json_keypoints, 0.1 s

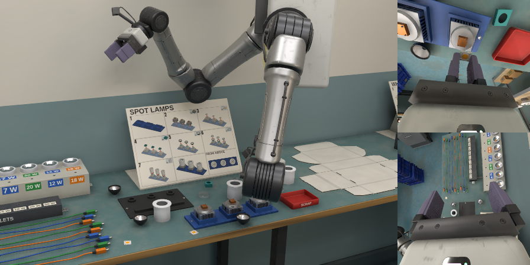R 555 7 493, 63 50 -60, 56 -82 -10, 94. L 62 74 83, 0 0 -100, -85 -52 0, 19. Base. Camera 168 1526 746, 8 -95 -31, -100 -8 1
{"right": {"points": [479.8, -52.3, 564.9, 523.2, 54.1, 498.4, 586.8, -39.9, 487.2]}, "left": {"points": [61.6, 74.7, 202.7, 45.1, 64.0, 82.7, 78.4, 84.3, 82.6]}, "base": [0.0, 0.0, 0.000]}

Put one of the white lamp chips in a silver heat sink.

{"right": {"points": [479.5, -52.1, 564.9, 522.9, 54.4, 498.4, 586.5, -39.5, 487.2]}, "left": {"points": [76.3, 65.3, 198.7, 61.4, 56.6, 78.7, 91.4, 73.4, 78.7]}}
